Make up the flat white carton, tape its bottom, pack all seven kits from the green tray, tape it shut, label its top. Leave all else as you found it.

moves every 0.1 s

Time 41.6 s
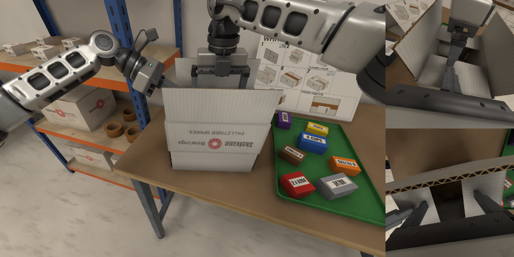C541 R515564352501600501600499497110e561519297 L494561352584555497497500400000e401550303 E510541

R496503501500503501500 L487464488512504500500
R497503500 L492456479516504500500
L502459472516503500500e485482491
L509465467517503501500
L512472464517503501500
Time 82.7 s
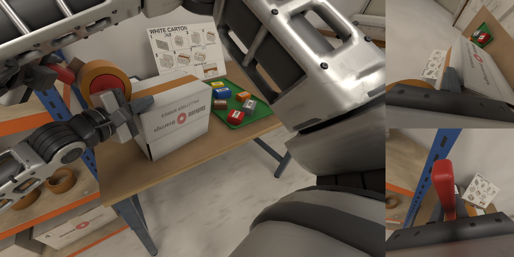C541 R427533338474537589558432545024e504497321 L471559347554510584520595476000e400564243 E462541

R514482511492500510500
R500488500
R484493488501500499500 L499507500
R473488480505501494500 L498496496
R471476478506500492500 L499483490e494492498
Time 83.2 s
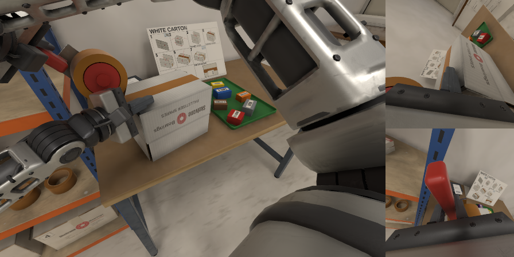C541 R424526336472540587563438548022e504495319 L471559346554512584520595474000e399563242 E462541

R483462485 L506471483e495494498
R498453497501500500500 L514468478e499498500
R509449507498500503500 L519469476e502500502
R510451508497500504500 L519472476e503499504
R507468504 L512483485
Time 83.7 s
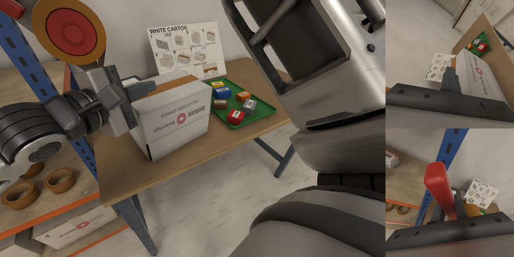C541 R422502334472540587563439548022e504487312 L477543335553512584520594474000e398562243 E462541

L504494495
hold
R500500501501500500500
hold
R502498502501499500500
